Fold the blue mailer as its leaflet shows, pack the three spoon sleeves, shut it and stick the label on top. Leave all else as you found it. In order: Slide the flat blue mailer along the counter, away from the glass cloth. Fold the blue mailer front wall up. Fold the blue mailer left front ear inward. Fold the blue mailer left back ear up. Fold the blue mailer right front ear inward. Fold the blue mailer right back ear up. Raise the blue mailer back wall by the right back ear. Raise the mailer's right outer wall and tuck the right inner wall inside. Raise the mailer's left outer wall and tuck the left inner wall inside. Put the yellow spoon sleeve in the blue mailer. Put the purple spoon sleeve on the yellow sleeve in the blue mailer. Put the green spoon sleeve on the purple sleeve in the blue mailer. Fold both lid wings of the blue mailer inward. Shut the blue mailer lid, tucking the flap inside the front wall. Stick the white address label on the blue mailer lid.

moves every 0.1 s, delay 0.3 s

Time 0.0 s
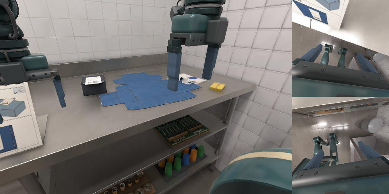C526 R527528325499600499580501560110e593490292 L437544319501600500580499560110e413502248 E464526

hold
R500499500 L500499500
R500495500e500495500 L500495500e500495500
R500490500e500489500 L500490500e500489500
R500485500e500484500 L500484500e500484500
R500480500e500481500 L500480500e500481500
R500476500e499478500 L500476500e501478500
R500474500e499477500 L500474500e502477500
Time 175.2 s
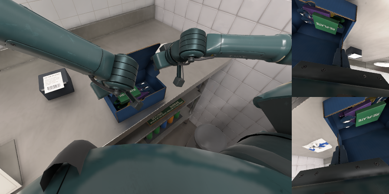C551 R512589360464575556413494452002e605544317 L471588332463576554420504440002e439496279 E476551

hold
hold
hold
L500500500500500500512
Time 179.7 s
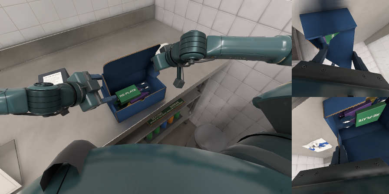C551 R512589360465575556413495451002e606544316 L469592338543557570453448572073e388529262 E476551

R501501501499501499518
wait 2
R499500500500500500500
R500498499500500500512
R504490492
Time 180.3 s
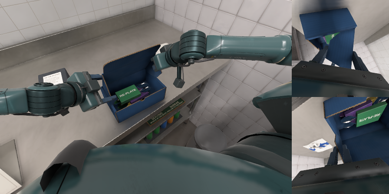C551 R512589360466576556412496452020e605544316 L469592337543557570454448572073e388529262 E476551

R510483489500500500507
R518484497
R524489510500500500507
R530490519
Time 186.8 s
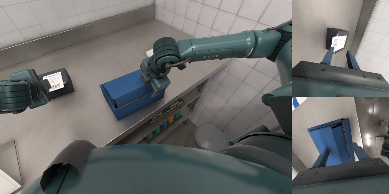C551 R504602343481594529550535421076e590544328 L406593341463559572472419552041e382523253 E476551

R502511498489500493500
R501511499491500494500
R501510499494500496500
R500508500497500498500
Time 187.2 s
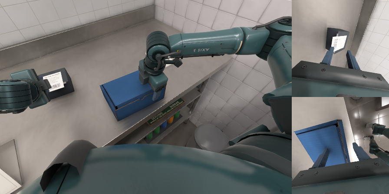C551 R505606341493599511553513416076e584544331 L406593341463559572472419552041e382523253 E476551

R500506500
hold
hold
hold
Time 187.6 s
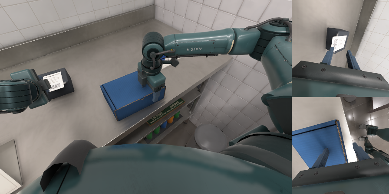C551 R505609342496600506553507416076e582545332 L406592341463559572472419552041e382523253 E476551

R500501500
R500496500
R501483501498500500497
R501471505498500501482
R504471517496500504500
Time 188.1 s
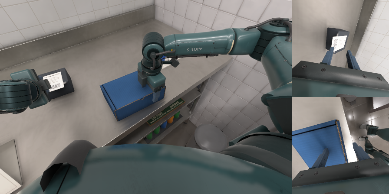C551 R505608341497600505553506416076e582545331 L406593341463559572472419552041e382523253 E476551

R506479528493499507475
R508486535491499509500e509496496
R507489536491500510479e505496498
R506491534492500509500
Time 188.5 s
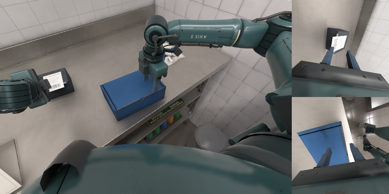C551 R507598348492600499553504416049e585542331 L406593341463559572472419552041e382523253 E476551

R506492529493500508500
R503495518
hold
hold
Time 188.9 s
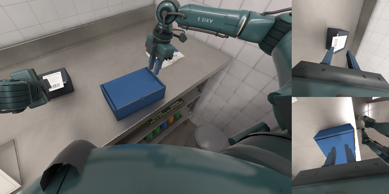C551 R509593362479597487553500415028e586540330 L406592341463559572472419552041e382523253 E476551

R500500500500500500500
R501500500
hold
L500502500
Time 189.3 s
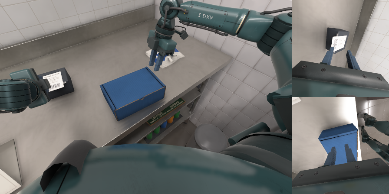C551 R510593363478597486554500416028e586541330 L406592341463559572472419552041e382523253 E476551

L498512504
L496523508e504511510
L495531511
L494531513
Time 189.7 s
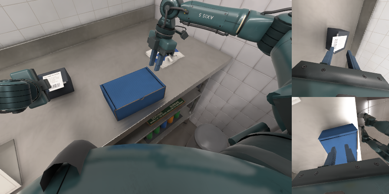C551 R510593363478597486553500416028e586541330 L406594342463559572472419552041e383524254 E476551

L493524514
L492513515
L492505514
L494500511500500500497
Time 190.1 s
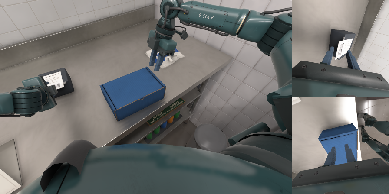C551 R510593363478597486553500415028e586541330 L403606347463559572472419552041e385532259 E476551

L497496505
L500492500500500500497
L501492498
L502493498500500500497
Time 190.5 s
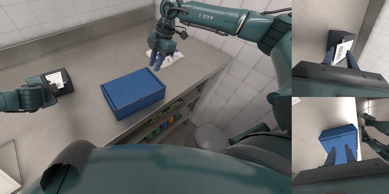C551 R510593363478597486553500415028e586541330 L401607351463559572472419552038e386533260 E476551

hold
L500499500500500500497
hold
L500500500500500500497
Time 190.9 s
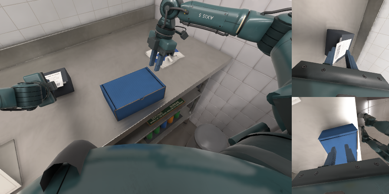C551 R510593363478597486553500415028e586541330 L401604351463559572472419552032e385531259 E476551

hold
L500500499500500500497
hold
L500500500500500500497
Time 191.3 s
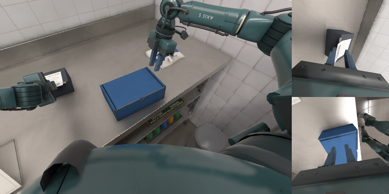C551 R510593363478597486553500415028e586541330 L401604351463559572472419552026e386531259 E476551

hold
L500500500500500500497
hold
L500500500500500500497
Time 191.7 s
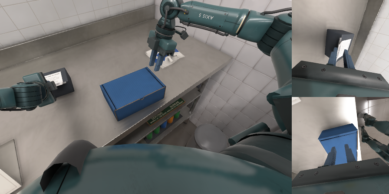C551 R510593363478597486553500416028e586541330 L401604350463559572472419552020e385531259 E476551

hold
L500500500500500500497
hold
L500500500500500500497
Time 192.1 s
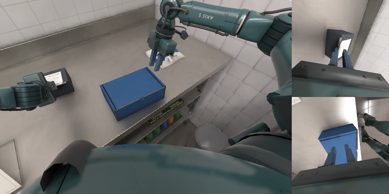C551 R510593363478597486553500416028e586541330 L401604350463559572472419552014e385531259 E476551

hold
L500500500500500500497
hold
hold
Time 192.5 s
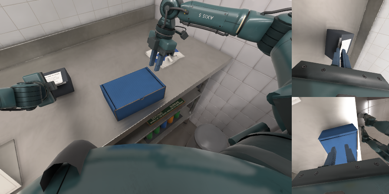C551 R510593363478597486553500416028e586541330 L401604350463559572472419552006e385531259 E476551

hold
L500498500e501496501
L500495500e500493499
L501488498e499489497
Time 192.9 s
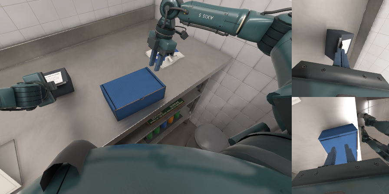C551 R510593363478597486553500416028e586541330 L401604350463559572472419552000e385531259 E476551

L502481496
L503469495
L502459496
L502463497
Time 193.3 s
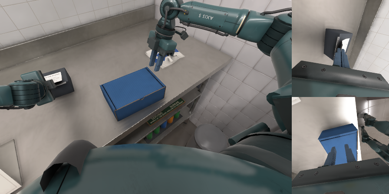C551 R510593363478597486553500415028e586541330 L402600350463559572472419552000e385527258 E476551

L501480499
hold
L499500500
L500500500
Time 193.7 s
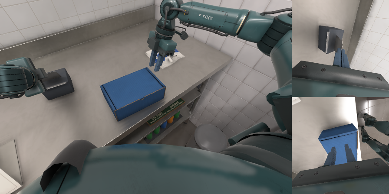C551 R510593363478597486553500416028e586541330 L403587348463559572472419552000e384521255 E476551

R500500500 L507498500
L519496501e509494511
L534493502500499500500
L544491503
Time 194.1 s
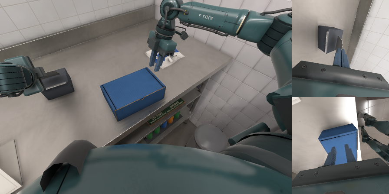C551 R510593363478597486553500416028e586541330 L403586348463559572472419552000e384520254 E476551

R500500500500500501500 L550491502
R500500501499500502500 L552492502500499500500e527496528
R500500502498500503500 L553494502e533495530
R500500503498501503500 L554497503
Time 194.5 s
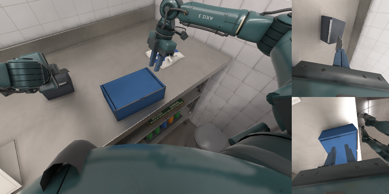C551 R510594363478596486554500416028e586541330 L420583349462559571471419552000e392517263 E476551

R499499502498501504500 L552498503501499500500
R499499502498501504500 L552500502
R499499502 L553500502500499500500
R500500501499500501500 L553501502
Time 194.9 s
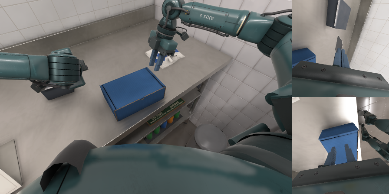C551 R510593364473595484553500415028e586542330 L442581350461559571471419551000e405517275 E476551

L553501502500499500500e544505520
L553502502e548506518
L551501502
L548501502501500500500
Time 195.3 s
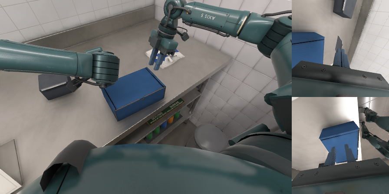C551 R509593365471594482552500415028e587542330 L464582350460559570470419551000e422519285 E476551

L541501502501499500500
L533501501
L525500501
L517500501
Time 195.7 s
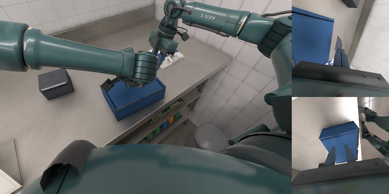C551 R509593365471594482552500415028e587542330 L483582351459559570470419550000e440522289 E476551

L511500501
hold
hold
hold
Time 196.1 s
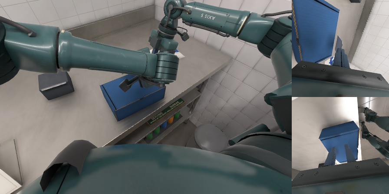C551 R509593365471594482552500415028e587542330 L492582351459559570469419550000e447524290 E476551

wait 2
L498508502
L498516502
L503523494
R498500500 L510523484
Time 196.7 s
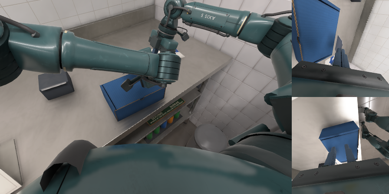C551 R509593365471594482552500415028e587542330 L492582351459559570469419550000e448524290 E476551

R488503498 L510521483e507518502
R475506496 L508519488e504523502
R464511495 L504518493
R459514494 L503518495
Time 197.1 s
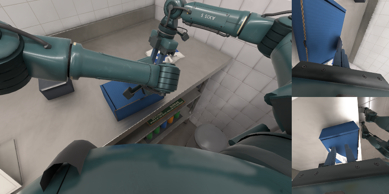C551 R509593365471594482552500415028e585542330 L494591348459558570470419550000e450530291 E476551

R464518493 L502517496
R472520493 L502516497
R482520495 L501510499
R489518496
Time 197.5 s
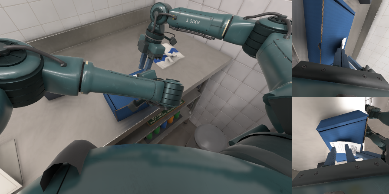C551 R496598362471594482552500415028e577544333 L496598345459558570469419550000e451536291 E476551

R494514497
R496511497
hold
R498507498
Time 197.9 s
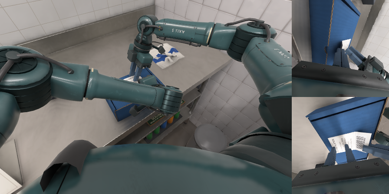C551 R487606360471594482553500415028e570548335 L496603344459558570469419550000e452539291 E476551

hold
hold
L501498500499500500509
L501495499499500500512
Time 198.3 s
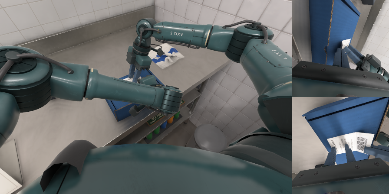C551 R487607360471594483552501415028e570549335 L496603345459558570469419550000e452539291 E476551

L503491496
L507488491
L508484486e500499501
R499505499 L508482482e496501501
